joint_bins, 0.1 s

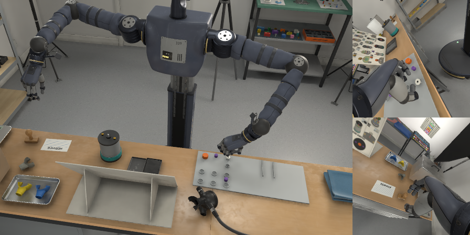R joints 61 103 -67 105 91 -46 5, 438 -540 235, 0 -1 -100, 100 0 0, 31, tips 14 24 124, 24 70 125, 6 70 125, -10 40 66, -21 39 59. L joints 68 83 -103 106 121 -43 -83, 365 345 44, 0 0 -100, -17 98 0, 16, tips 17 -25 106, 17 -69 107, 6 -43 74, -10 -40 66, -21 -39 60. Torso joints 833. Base. Camera 1375 335 1112, -73 -18 -66, -26 96 3

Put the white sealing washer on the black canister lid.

128 128 128 128 128 128 128 84 128 128 128 128 128 128 128 128 128 128 128 128 128 128 128 124 125 127 124 130 132 123 43 128 128 128 128 128 128 128 128 128 128 128 128 128 128 128 128 128 128 128
